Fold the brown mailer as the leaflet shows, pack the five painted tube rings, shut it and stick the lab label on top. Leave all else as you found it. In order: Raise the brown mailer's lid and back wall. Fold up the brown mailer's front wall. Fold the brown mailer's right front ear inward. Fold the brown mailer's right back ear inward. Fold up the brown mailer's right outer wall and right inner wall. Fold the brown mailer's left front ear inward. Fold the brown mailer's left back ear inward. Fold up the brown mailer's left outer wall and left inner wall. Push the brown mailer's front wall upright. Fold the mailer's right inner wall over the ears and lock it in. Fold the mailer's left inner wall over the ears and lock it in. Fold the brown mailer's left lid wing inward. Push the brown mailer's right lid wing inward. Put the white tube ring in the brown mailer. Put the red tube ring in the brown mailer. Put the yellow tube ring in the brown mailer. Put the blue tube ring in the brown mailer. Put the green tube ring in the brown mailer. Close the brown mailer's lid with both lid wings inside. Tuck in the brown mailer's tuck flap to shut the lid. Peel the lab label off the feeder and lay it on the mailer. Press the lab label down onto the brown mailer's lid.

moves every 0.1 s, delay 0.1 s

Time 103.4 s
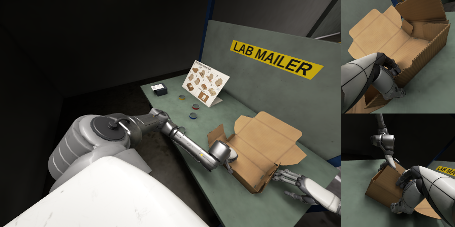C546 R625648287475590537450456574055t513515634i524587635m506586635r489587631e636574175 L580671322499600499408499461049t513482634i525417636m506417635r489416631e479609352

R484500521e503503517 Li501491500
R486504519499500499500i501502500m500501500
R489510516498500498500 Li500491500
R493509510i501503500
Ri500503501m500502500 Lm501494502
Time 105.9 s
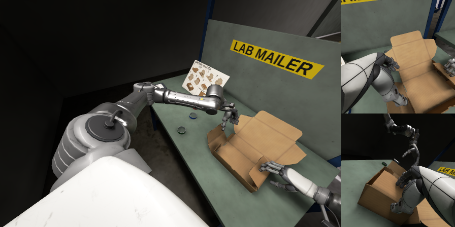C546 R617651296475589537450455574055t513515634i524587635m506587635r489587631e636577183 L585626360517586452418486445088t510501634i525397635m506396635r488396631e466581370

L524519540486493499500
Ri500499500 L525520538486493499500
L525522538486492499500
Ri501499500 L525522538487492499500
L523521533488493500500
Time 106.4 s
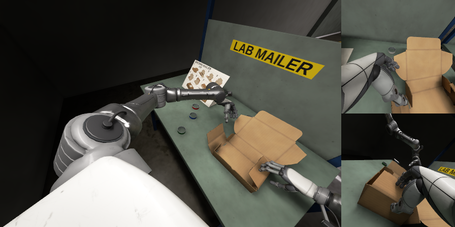C546 R617651296475589537450455574056t513515634i525587635m506587635r489587631e636577183 L598636380526570433425471441088t510501634i525397635m506396635r488396631e483584366

L522518528490494500500
Ri500498500 L522515517492495500500
L524511496495497500500
L525507477497498500500
L525502467
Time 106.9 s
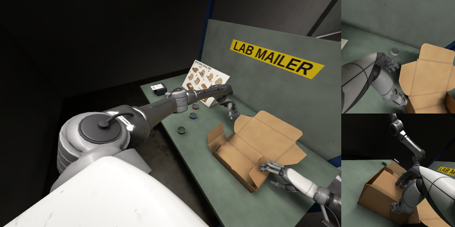C546 R617651296475589537450455574056t513515634i525587635m506587635r489587631e636577183 L611642385531559426429463441088t510501634i525397635m506396635r488396631e506584357

Rm500499500 L519498466e504504496
L510492469502500499500e490504503
L499487474503500498500e477504509
Ri499498501 L488483477504500496500
L480482480505500493500i500499500
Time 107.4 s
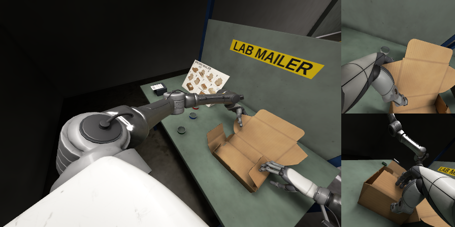C546 R617651296475589537450455574055t513515634i525587636m506586635r489587631e636577183 L615638370533561428428467439088t510501634i525397635m506396635r488396631e497586360

L475483481507500491500
Ri500498500 L473485480507500490500
L472486480505501492500
Ri500499499 L473487481503501495500i500501500
L474488481502500497500
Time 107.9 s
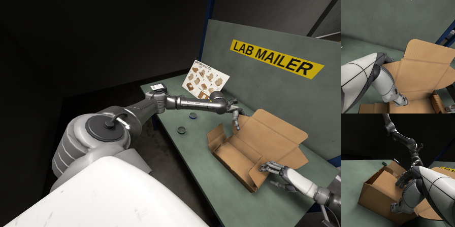C546 R617651296475589537450455574055t513515634i525586636m506586635r489587631e636577183 L603630360542564435425484436089t510501634i525396635m506396635r488396631e474591365

L475491481501500497500
L476494482501501498500
L478496482501501498500
L479497482501501498500
L483498485
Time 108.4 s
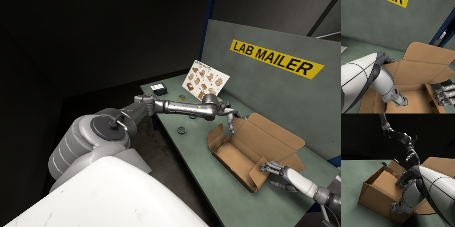C546 R617651296475589537450455574054t513515634i525585635m506586635r489587631e636577183 L592627351544564437425489435089t510501634i525397635m506396635r488395631e461596363

L491498491
Ri500501500
Ri500502500 Lr501501500
hold
L499500499
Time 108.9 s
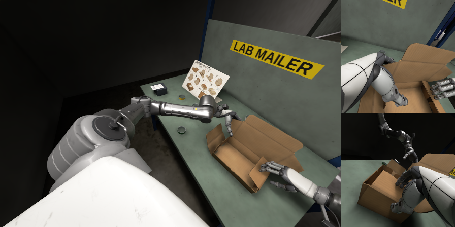C546 R617651296475589537450455574054t513515634i525585635m506586635r489587631e636577183 L590627349544564437424489436089t510501634i525397635m506396635r489395631e459597363

R497502501499500499500i500502500 Lr500501500
R493506504498499499500
R490509506497498498500i500503501
R492510506494499496500
R495507504494500495500i499500500m500501501
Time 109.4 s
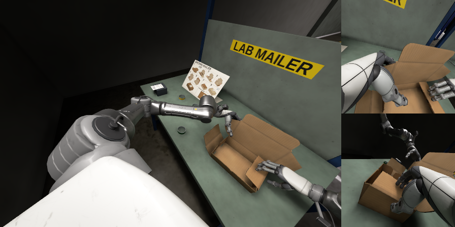C546 R615654298477592533448460575056t513515634i525588636m506586635r489587631e637576188 L590627349544564437424489436089t510501634i525397635m506396635r489396631e459597363

R497503502496500497500i500498500
hold
hold
R498501500t500502500i500499500m500500501r500498500 Lt500498500i500502500m500502500r500501500
R497500501t501504500i500496500m500497501r500496500 Lt501494500i500506500m500505500
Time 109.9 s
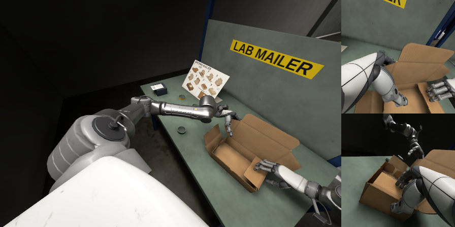C546 R614655298479593530447463576054t513516634i525586636m506585634r489587631e638574190 L590627349544564437424489436088t510501634i525397635m506397635r489396631e459597363

R497500502t501510499i500494499m500498500r500496500 Lt501491500i500509500m500508500
R497500502t502523496i499487498m500495500 L498499501500499500500t502490500i500510500m500510500
Rt503531492i499482497m500492499 L498500511499496501500t502490500i500510500m500511500
Rt499496501i500501501m500500501 L496501523498494502500t502489500i500511500m500511500
Rt498486502i500505501 L488501533498495501500t501496500i500505500m500505500e491486507
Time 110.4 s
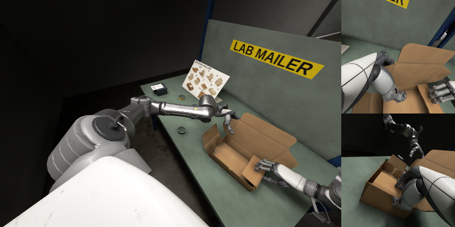C546 R614654299479593530447463576026t516535632i525577635m506577634r489583631e638574191 L590627352545564438426487433061t512488634i525411635m506410635r489397631e458597363

Rt496480502i500507500 L478500538499497501500t500497500i500504500m500505500
Rt499493500i500506500 L471499540m500501500r500501500
Rt500499500i500501500 L467499538501500500500t501487499i499508499m500504499r500503500
Rt500503500i500499500m500502501 L464497523503504500500t502476496i499514498m500507499r500504501
L462496504506508501500t502475495i499514498m500509499r500505501
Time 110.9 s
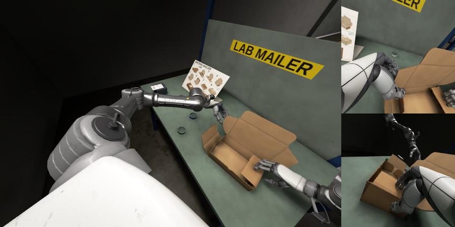C546 R614655299479593530447464577049t513518634i525584635m506582635r489583631e639574190 L577628371547564439429486431042t514477633i524420635m506417635r489399631e449587367

L462494484509511502500t498510501i501493501m500498501r500516500
L463494470511514502500
L466495463511515502500i501489501
L471496461512515502500
L482500460513513501500
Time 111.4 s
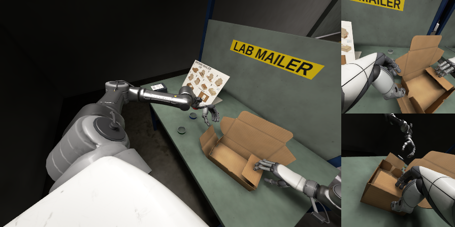C546 R614655299479593530447464576047t513519634i525583635m506583635r489583631e639574191 L557626359530577444414496448049t513482634i525416635m506416636r489415631e431577367

L493503459515512499500
Rm500499500 L503506458516510498500
L509507459517508497500
L512508459517507497500
Rm500498500 L513509459518508497500
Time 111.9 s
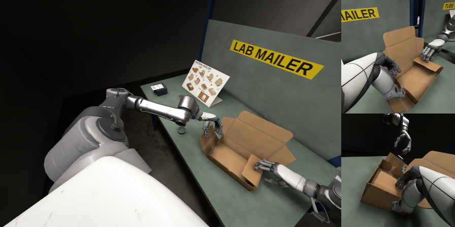C546 R614655299479593530447464576047t513519634i525583635m506583635r489583631e639574191 L558630339525590465407512464049t513482634i525416635m506416636r489415631e434590363

L513509459518508496500e524534488
L513509460517507496500
L513509460517507496500
Rm501497500 L513508461518507496500
L512507464516507497500
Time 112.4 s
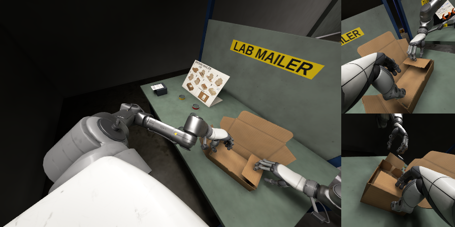C546 R614655299479593530447464576047t513519634i525583635m507583635r489583631e639574191 L565634320528596492405527483049t513482634i525416635m506416636r489415631e446607354

L510507469514506497500
Rm500497500 L505504481
L501501492503501499500
hold
hold
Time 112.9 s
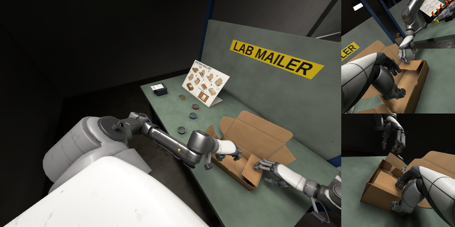C546 R614654299479593530447464576047t513519634i525583635m507583635r489583631e639574191 L568636312531595503405531492049t513482634i525416635m506416636r489415631e452614350

Rm499497500
hold
L498500500
Rm500497500 L497500500
hold
hold
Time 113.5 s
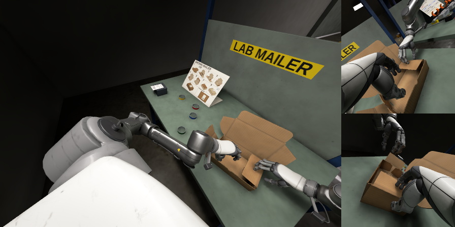C546 R614654299479593530447464576047t513519634i525583635m506582635r489583631e639574191 L567637312531595503405531492049t513482634i525416635m506416636r489415631e452614350

L499499500
hold
L503501493500500498500t501496500i500503500m500504500r500503500
L511505482501498495500t501495500i500505500m500505500r500505500e510519482
L519510471502497491500m500505500r500505500e514532466
L524513462502496488500t501496500i500505500m500505500r500505500e514540453
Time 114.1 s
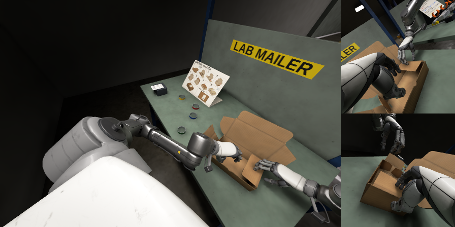C546 R614655299479593530447464576046t513519634i525583635m506582635r489583631e639574191 L571638308535593504407535491042t514478634i525420635m506420636r489419631e455621342

L527514458502496486500i500504500m500504500r500505500e514542444
L528514457502495485500t500497500i500504500e513538440
L527515463502496487500t500498500i500501500e511530445
L524517474501497490500t501489498i499506499m500504499e510520456
L521519487500499494500t500499500i500501500m500501500
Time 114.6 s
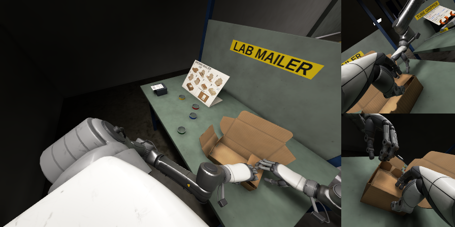C546 R614654300479593530447463576047t513519634i525583635m506582635r489583631e639574191 L586645289554583510418555486033t515474634i525425635m506425635r489425631e461638316

L518521497500500497500t500496499i500503499m500502499
L514519503t499504501i500498500m500498500
Rm500498500 L510515505i500498501
L506511506
L502509504
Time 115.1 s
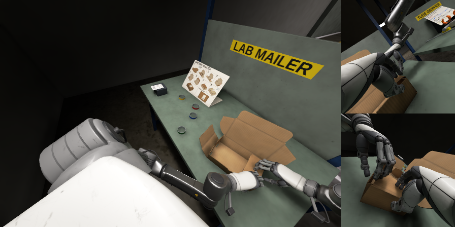C546 R614654300479593530447463576046t513519634i525583635m506582635r489583631e639574191 L594654288557581511420558486029t515472634i525426635m506426635r489425631e464640311

L499506502
L499503501
hold
hold
R503492495t501503500i500497500m500496500r500496500 Lm500501501
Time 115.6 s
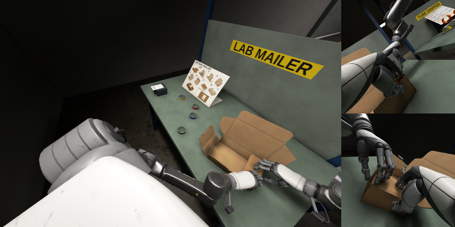C546 R614655300479593530447464577047t513519634i525583635m506582635r489583631e639574191 L595656289558581511421559486032t515473634i525425636m506424635r489425631e464640310

R507483489500500500500t501505500i500495500m500495500r500495500 L499502501
R513479485501501501500m500495500r500495500e501488482 Lm500502501
R518482482503502503500t501504500i500496500m500495500r500495500e498496479 Lm500502501
R528493479507504506500t501504500i500496500m500497500r500496500 Lm500502501
R537503477511505509500t499500500i501500500m500499500
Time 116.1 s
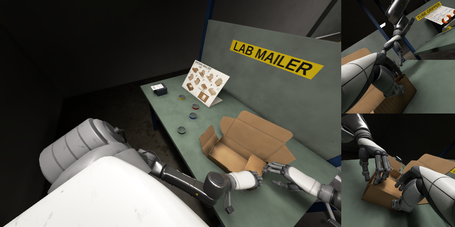C546 R621647293478592533449460576034t514525634i525577635m506575635r489576631e638572181 L595656289558581511421559486032t515473634i525425636m506425635r489425631e464640310

R541509476512507511500t500508498i500495499m500497499e477550474 Lm500502501
R541510480512507511500t500501500i500499500m500499500e474555484
R540513495509506508500t500504500i499498500m500499500e477552505
R537515512505504505500t500510498i499495499m500497499
R534515526502503503500t499500500i500500501m500501500
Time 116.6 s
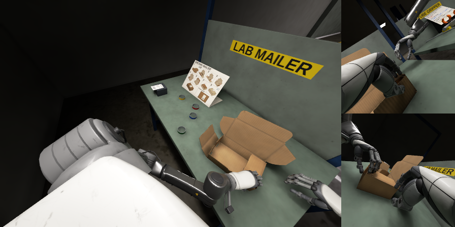C546 R641651287468579552465439571027t515530634i524574635m506573635r489574631e627595179 L595656289558581511421559486032t515473634i525425636m507424636r489425631e464640311

R532514533t499496501i501501501 Lm500503500
R529514536500502499500
R523514538500501499500
R503513539499497499500
R484512540499494499500
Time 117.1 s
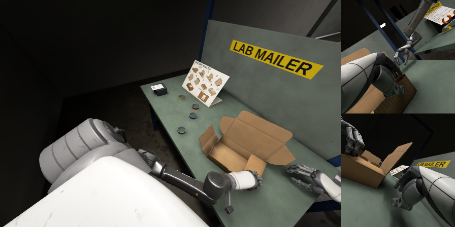C546 R656659303467578554468437571029t515528634i525573636m506573635r489574631e627600209 L594656289558580511421559486032t515473634i525425636m507425636r489425631e464640310

R472510539499492499500e490498551
R468508535499492499500e490497545
R468507528499493499500e491499532 Lm499502500
R470506519500495499500
R474503508500497500500
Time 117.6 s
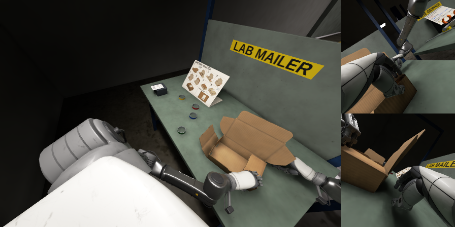C546 R644664319461578549459438567029t515528634i525573636m506574635r489574631e623599226 L595656289558580511421559486032t515473634i525425636m507425636r489425631e464640309

R480501498 Lm500502500
R488500495
hold
hold
hold
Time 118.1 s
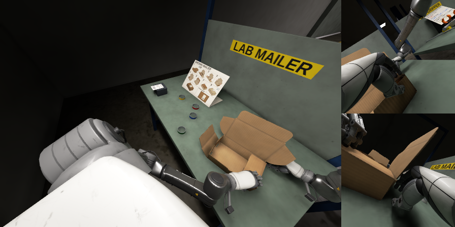C546 R635665321460578548457438566029t515528634i525573636m506574635r489574631e622603221 L595656289558581511421559486032t515473634i525425636m506425635r489425631e464640310

hold
hold
R499498499
R499498498
hold
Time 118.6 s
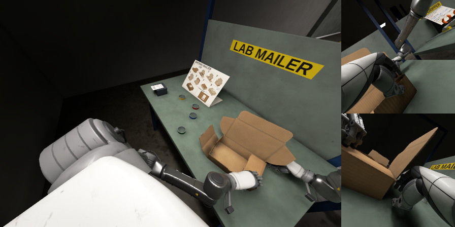C546 R636665320460578548457438566029t515528634i525573636m506574635r489574631e622603220 L595656289558581511421559486032t515473634i525425636m506425635r489425631e464640310

hold
hold
R497498499 L501503502
R495498497 L502503504
R495499495 L502503505m500502500
R495500495 L502503505
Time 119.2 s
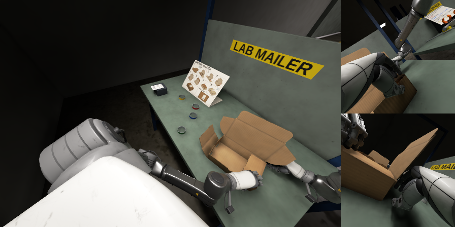C546 R635665320460578548457438566029t515528634i525573636m506574635r489574631e622603219 L595656289558581511421559486031t515473634i525425636m506426635r489425631e464640310

R495500496 L502503506
R495499496 L502504506
R495499496i500500499 L500505506m500500501
R495499496 L499506505
L498507505t500501501
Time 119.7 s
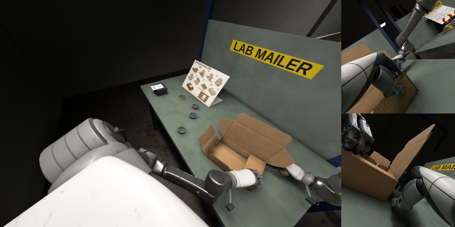C546 R633665317460578548457438566029t515528634i525573635m506574635r489574631e623604214 L596657291558581510421559486031t515473634i525425636m507426635r489425631e465640311

R497499499i500501500 L497507504e499499503
L497509504i500502499e499499503
L498510505i499503499
Ri500501501 L498511505i499505499
L498511505t500500499
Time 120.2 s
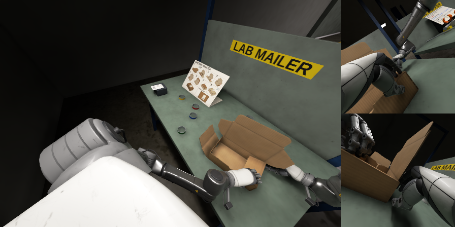C546 R632665317460578548457438566029t515528634i525573635m506574635r489574631e623605214 L596658292559580510421560486035t514474635i526420636m507424636r489425631e464640311

L499512505i498508499m499503499
L499513506i497511499
Lt500499500i497506499r500501500
Lt501492499i498507499m500504499r500504500
L501511505t501493499
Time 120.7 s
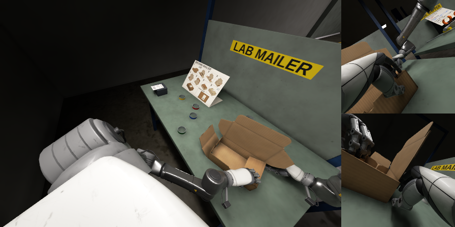C546 R633665317460578548457438566030t515528634i524574636m506574635r489574631e623605214 L595659293560579510422561486036t515473634i526416636m506425635r489425631e463640311

Lt500494499
Lt500495499
R501500501t500499500i501501500m500501500r500501500 Lt500495499
R509500505t499495499i501505499m500505500r500505500 Lt500495499
R518499507t499492500i501510499m500508500r500508500
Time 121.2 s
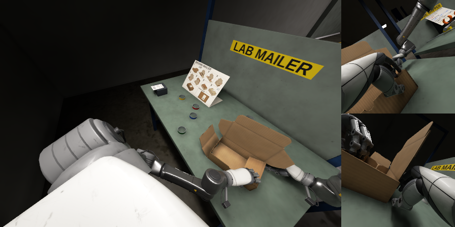C546 R633665317460578548457438566031t515527634i525574636m506574635r489575631e623604217 L595659293560579510422561486035t515471634i526415636m506425635r489429631e463640311

R526497498500502500500t498490500i500511500m500510500r500510500
R530496485500504500500t499491500i500508500m500508500r500508500e507490501
R534494472500506499500m500505500e510491483 Lt500497499
R532493465500507499500e510494473 Lt500497499
R523491461501504500500 Lt500497499
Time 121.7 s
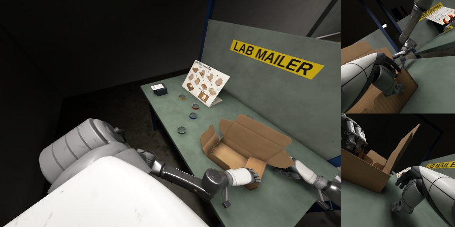C546 R648663311463578550461438568055t513515634i525587635m506586635r489587631e626600214 L595659293560579510422561486033t515469633i526413636m506425635r489429631e463640310

R509489460502500500500 Lt500497500
R487486462504493500500 Lt500497500
R470485465505487500500e501500461 Lt500497500
R459486471505485500500e500499467 Lt500498499
R456487480504486501500 L500509502t500498499
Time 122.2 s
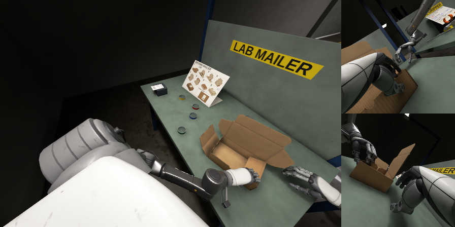C546 R644657292460576551455435561056t513515634i525587635m506587635r489587631e627600192 L595660293560579510422561486033t515468634i526413636m506425635r489429631e463640311

R454491498502491501500 Lt500498499
R454495516 Lt500498500
R457498525498498499500e498503500 Lt500498500
R461498525495499496500e503497503 Lt500498500
R469498524492500492500e509487506 Lt500498499
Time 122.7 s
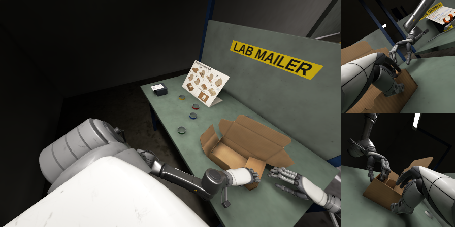C546 R622654295455576547448435555056t513515634i525587635m506587635r489587631e626601187 L595660293560579510422561486033t516468633i526413636m506425635r489429631e463640311

R475499521489500488500 Lt500498499
R483501516487500486500 Lt500498499
R489503511486500486500 Lt500498500
R493504508486500487500 Lt500498500
R495505507486500486500 Lt500498500
